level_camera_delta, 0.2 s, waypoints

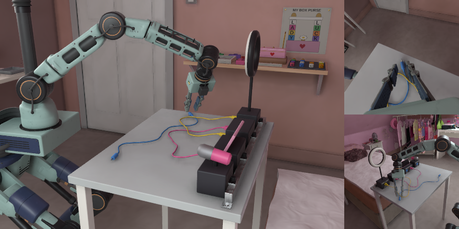R 82 440 1364, -18 83 54, 95 1 31, 28. Base. Camera 488, 0 33 94, 100 0 0

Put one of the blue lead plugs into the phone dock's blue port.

R500512503 B500500500
